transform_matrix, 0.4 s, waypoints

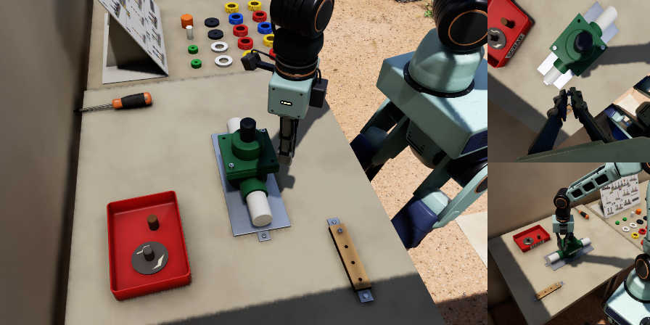R 437 63 165, -1 1 -100, -67 -74 0, 10. Base. Camera 726 516 717, -27 -62 -74, -92 40 1
matrix: 0.741 -0.671 -0.007 0.437 -0.671 -0.741 0.008 0.063 -0.011 -0.001 -1.000 0.165; gripper: 0.010
base: 0.000 0.000 0.000

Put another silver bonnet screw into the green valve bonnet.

matrix: 0.747 -0.665 0.001 0.478 -0.665 -0.747 0.004 -0.029 -0.002 -0.004 -1.000 0.211; gripper: 0.000
